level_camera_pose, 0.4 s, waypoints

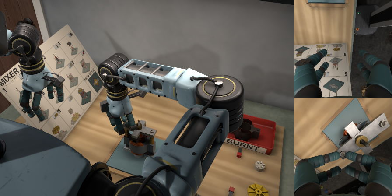R -90 638 628, 0 100 0, 46 0 -89, 9, tips 19 -13 109, 19 13 109, -19 13 109, -19 -13 109. L -314 565 654, 1 100 0, -39 1 -92, 74, tips 18 45 131, 19 -45 131, -19 -45 131, -19 45 131. Base. Camera 780, -1 64 77, 100 1 0
R477660407500600500546500411009t500500500i500500500m500500500r500500500 L421641413501600500461501408074t500500500i500500500m500500500r500500500 B500500500

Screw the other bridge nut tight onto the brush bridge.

R478660406500600500565500424008 L421641413501600500461501408076
